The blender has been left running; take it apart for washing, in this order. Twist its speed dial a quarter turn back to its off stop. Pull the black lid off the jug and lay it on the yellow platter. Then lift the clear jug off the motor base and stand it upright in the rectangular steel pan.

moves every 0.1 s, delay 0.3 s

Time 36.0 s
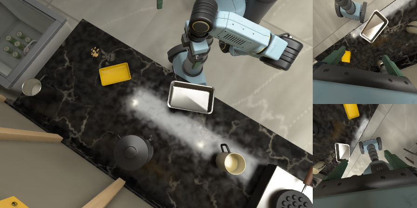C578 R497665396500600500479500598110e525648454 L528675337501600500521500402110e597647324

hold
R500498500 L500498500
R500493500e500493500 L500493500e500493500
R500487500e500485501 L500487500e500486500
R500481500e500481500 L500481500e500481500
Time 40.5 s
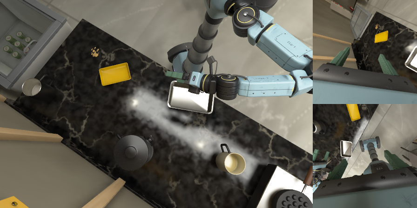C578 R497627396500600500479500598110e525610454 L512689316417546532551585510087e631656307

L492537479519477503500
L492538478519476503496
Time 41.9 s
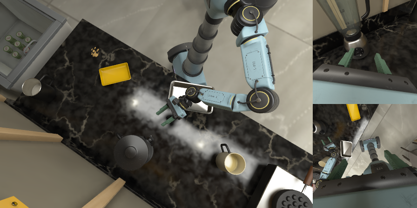C578 R497627396500600500479500598110e525610455 L500754281428544447461537584062e596679291

L501511495502494498500
L500503499
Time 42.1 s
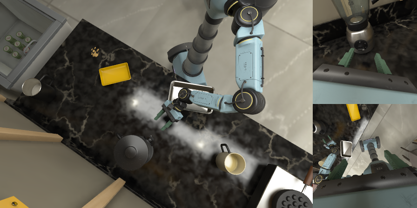C578 R497628396500600500479500598110e525611454 L499764276439550439449534579062e584682291

hold
hold
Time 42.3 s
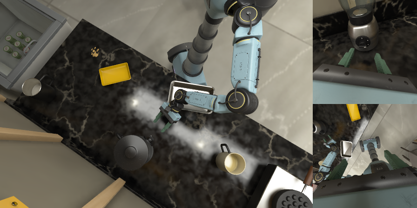C578 R497627396500600500479500598110e525610455 L499768275445553436444533576062e578684292

L498502498499500501500
L497505494498499502500
L494511488496499505500
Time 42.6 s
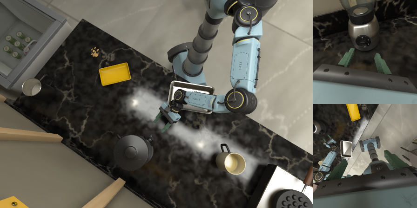C578 R498627396500600500479500598110e525610455 L499768275445553436443533576062e577685292

L491515484493499507500
L490517482492499507500
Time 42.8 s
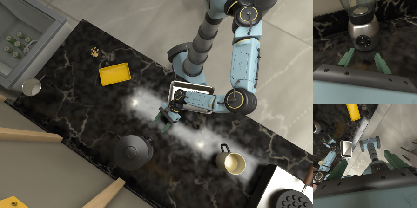C578 R498627396500600500479500598110e525610454 L499769274445552435443533575062e577685292

L488516482494499507500
L488513482496499505500
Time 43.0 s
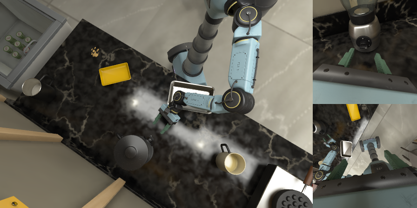C578 R498627396500600500479500598110e525610454 L498771272443549433441533574062e574687293

R500500500 L488510484497499503500
L489508486
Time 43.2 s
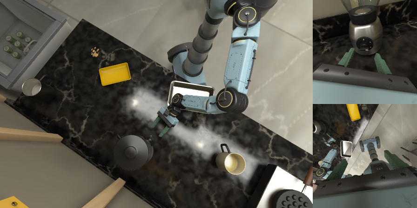C578 R498627396500600500479500598110e525610454 L496773269442543431440534572062e570691294

L490507488
L493504491
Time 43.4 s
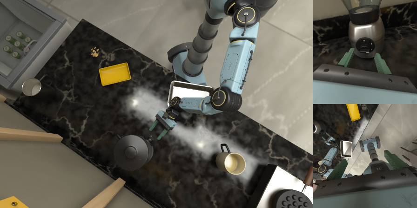C578 R497627396500600500479500598110e525610454 L493777264440536429437534570062e566694296

L496502495
L499501498
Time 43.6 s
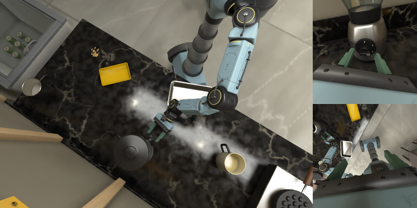C578 R497627396500600500479500598110e525610454 L490779261440535428437534569062e563697297

hold
hold
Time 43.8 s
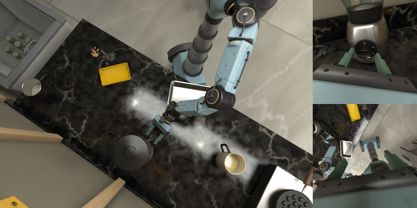C578 R497627396500600500479500598110e525610454 L489780259440535428437534569062e562698298

L500500500500500500460
L500500500500500500460
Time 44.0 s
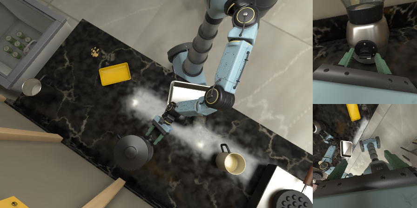C578 R497627396500600500479500598110e525610454 L488780258440535428437534569062e561698298

L500500500500500500460
L500500500500500500460
L501500499500500500467
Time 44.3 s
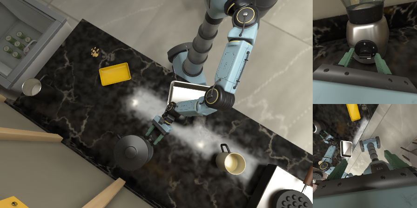C578 R497627396500600500479500598110e525610454 L488780258440535428437534569060e561698298

hold
hold
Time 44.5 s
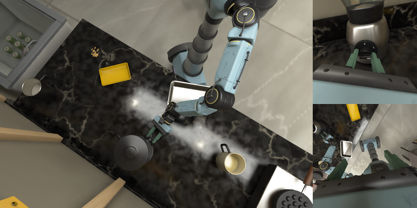C578 R497627396500600500479500598110e525610454 L488781258440535428437534570034e561698298

hold
L500500500510499509500
L499499500520498520500
L499499501529497528500
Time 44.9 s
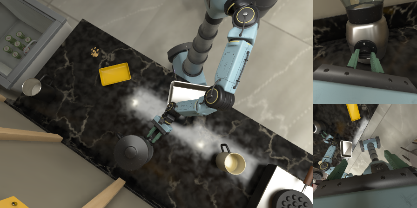C578 R497627396500600500479500598110e525610454 L488781258440535428437534570033e561698298

L498499501534497533500e517501496
L498499501536497535500e518508499
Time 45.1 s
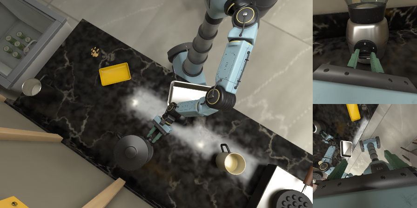C578 R497627396500600500479500598110e525610454 L488781258437536431434521572033e562698298

L498498501535497535500e521517502
L498498500533497533500
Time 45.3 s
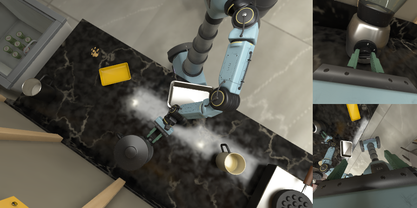C578 R498627396500600500479500598110e525610454 L488781259431537438431489571033e566698297

L499498499532497531500
L499498499528497527500
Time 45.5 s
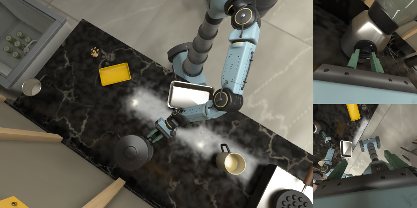C578 R498627396500600500479500598110e525610454 L488781259423534446437454562033e570700297

L499498499523498523500
L499498499517498517500
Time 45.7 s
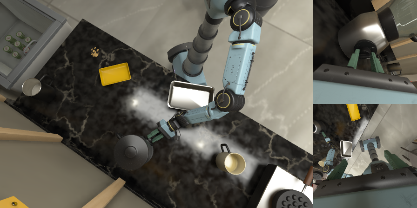C578 R498627396500600500479500598110e525610454 L488781259417527452450427546033e574704297

L500498499512498512527
L499498499507499508500
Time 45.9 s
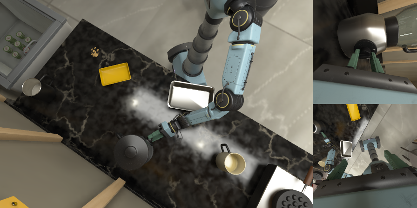C578 R497627396500600500479500598110e525610454 L488781259413520455465411529033e574707299

L499498499
hold
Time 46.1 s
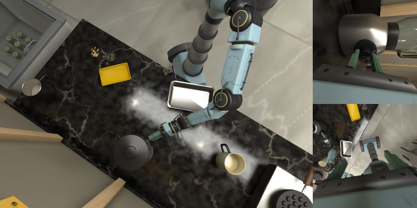C578 R498627396500600500479500598110e525610454 L488781259411516457474405518034e574709300

hold
hold
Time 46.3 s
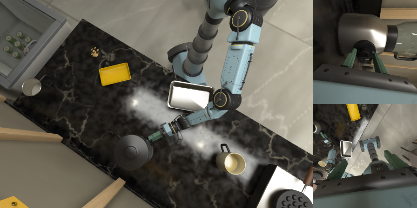C578 R497627396500600500479500598110e525610454 L487780259411513457479403514049e573710300

L504500503
L510499506
L519495509500500499500
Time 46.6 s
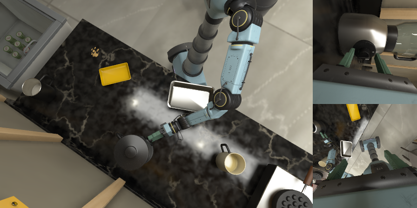C578 R497627396500600500479500598110e525610454 L487780259411513457479403514060e573710300

L525489512498500497508
L519473511492501491500
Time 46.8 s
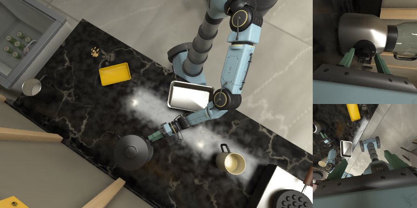C578 R497627396500600500479500598110e525610454 L488780259411513457479403514060e574710300

L508457508486502484513
L498447506482504479500
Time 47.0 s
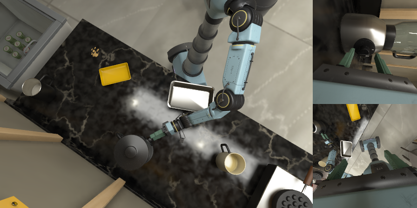C578 R497628396500600500479500598110e525610454 L492779261411514457478403514060e577708299

L494445505481504478508
L493447503482504479500
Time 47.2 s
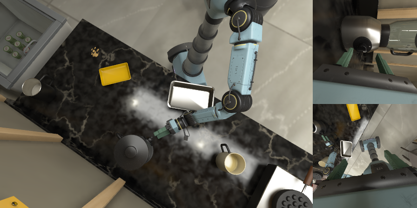C578 R498627396500600500479500598110e525610454 L497774264412517456473406519068e583701295

L494451502483504480509
L494453502483504481500
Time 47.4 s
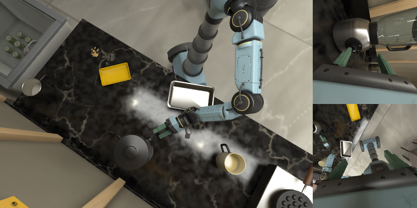C578 R497627396500600500479500598110e525610454 L497763265414525455459414531077e589690292

L494454502483504481500
L495452501483503481508
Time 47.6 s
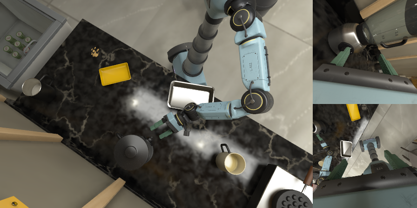C578 R497627396500600500479500598110e525610454 L495751265418532453447427543085e594682292

L495450501482503480500
L494449501481503478506
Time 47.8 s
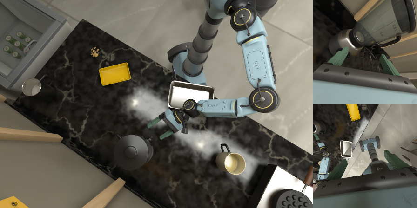C578 R498627396500600500479500598110e525610454 L494741266421537451439441553094e598677292

L490450498482503478500
L485454494483503480500
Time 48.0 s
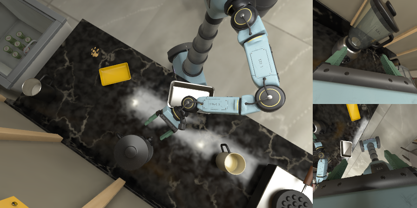C578 R497627396500600500479500598110e525610454 L492731266426542448433456560102e600674292

L478462488485503482500
L472469483487503485500
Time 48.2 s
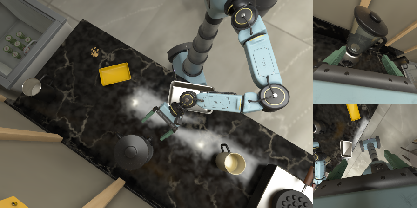C578 R498627396500600500479500598110e525610454 L491719266431545443429476567108e600673292

L470477481490502489500
L472483482492501491500
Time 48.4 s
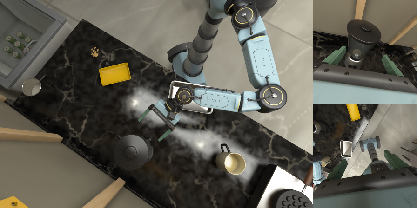C578 R498627396500600500479500598110e525610454 L488709265437548439429496570108e596674291

L480489487494501494500
L489493492496501497500
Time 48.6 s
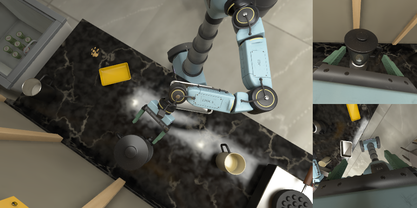C578 R498627396500600500479500598110e525610454 L482702262442549436431511571108e588677291

L496497496
hold
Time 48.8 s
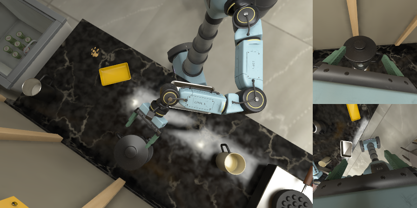C578 R497627396500600500479500598110e525610454 L476698258444550433432519571108e580680291

hold
hold
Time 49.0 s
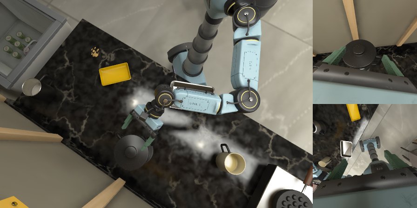C578 R497627396500600500479500598110e525610454 L473697256445549432433523571108e577681292

L498502498
L496505495e496498500
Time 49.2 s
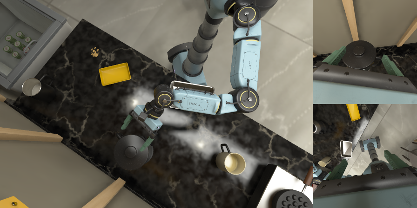C578 R497627396500600500479500598110e525610455 L472697256445549432434524571108e576681292

L492510491
L488513488
L486517486
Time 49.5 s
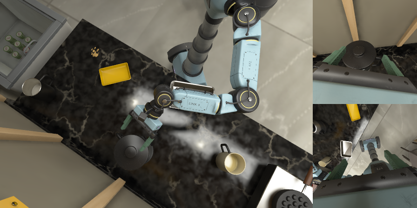C578 R497627396500600500479500598110e525610454 L472697255445549432433524571108e576681292

L486517486499500500500
L491516489
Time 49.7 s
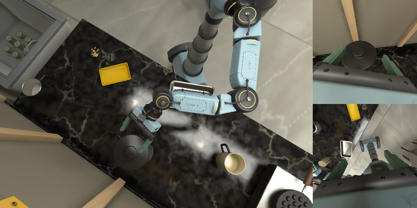C578 R498627396500600500479500598110e525611454 L471699254445549432433524571108e575681292

L496514493
L499512495
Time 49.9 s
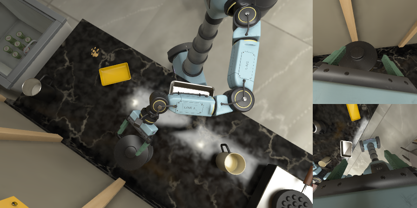C578 R498627396500600500479500598110e525611454 L468702251445549432434524571108e572682292

L500511496
L500508498
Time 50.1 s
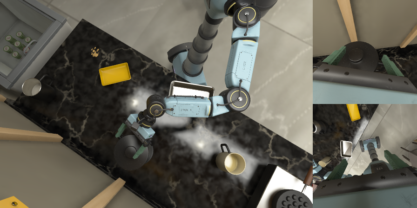C578 R497628396500600500479500598110e525611454 L465706248445549432433524571108e569683293

L501505499
hold
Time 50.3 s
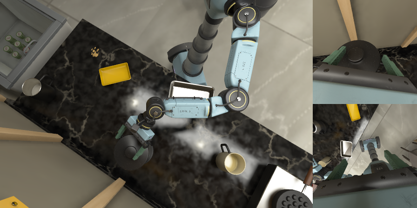C578 R497627396500600500479500598110e525611454 L465709247445548432434524571108e569684293

hold
L500500500500500500460
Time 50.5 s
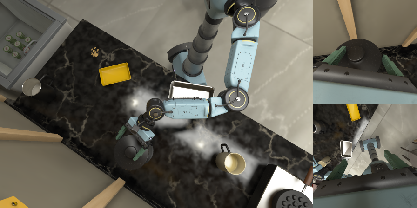C578 R497627396500600500479500598110e525611454 L465711246445548432434524571108e569685293

L500500500500500500460
L500500499500500500460
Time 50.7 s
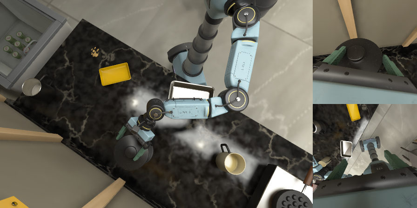C578 R497627396500600500479500598110e525611454 L465711246445548432434524571108e569685293

L500500499500500500490
L500500500500500500490
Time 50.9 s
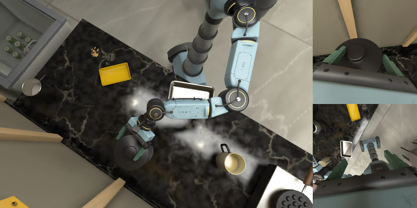C578 R497627396500600500479500598110e525611454 L465711246445548432434524571103e569685293

L500500500500500500490
hold
hold
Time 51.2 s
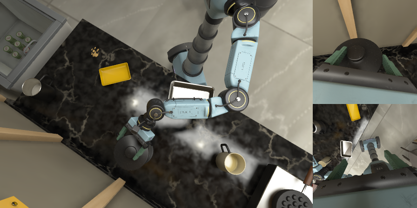C578 R497627396500600500479500598110e525611454 L465711246445548432434524571102e569685293

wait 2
L500502500502500501500
L500504500503500503500
L500504500505500504500
L500503500507500506500
L499502500509500507500
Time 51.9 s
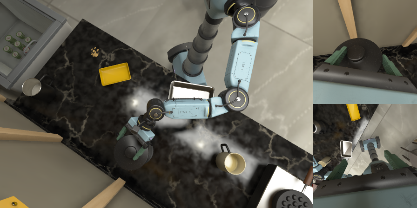C578 R497627396500600500479500598110e525611454 L465711246445548432434524571102e569685293

L499501501509500507500
L499501501509500507500
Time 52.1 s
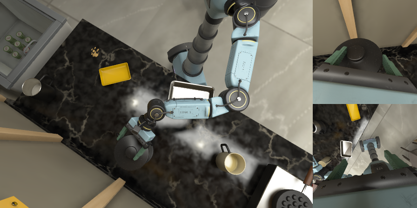C578 R498627397500600500479500598110e525611454 L466711246444548432433523571102e570685293

L500501500509500506500
L500502500509500505500
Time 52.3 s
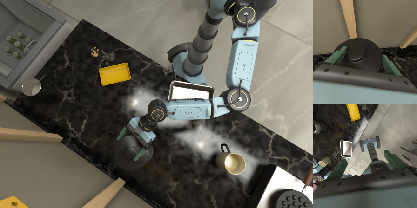C578 R498627396500600500479500598110e525611454 L466710246443548434433518572102e571685293

L499503500508500505500
hold
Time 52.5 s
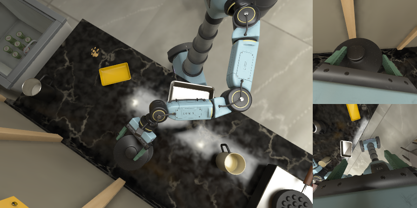C578 R498627397500600500479500598110e525611454 L466709246440548436432513572102e572684293

hold
hold
